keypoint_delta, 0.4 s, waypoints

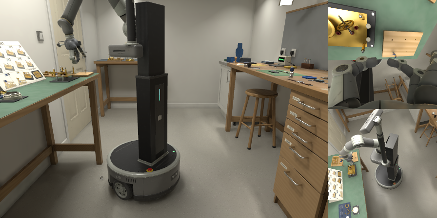R -650 135 1617, 7 98 21, -7 -20 98, 24, tips 0 -25 157, 30 124 157, 0 22 160, -30 124 157. Base. Camera 1130, 0 30 96, 100 0 0

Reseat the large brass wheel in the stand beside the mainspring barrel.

R496495443489496538439488514t500500500i500500500m500499500r500500500
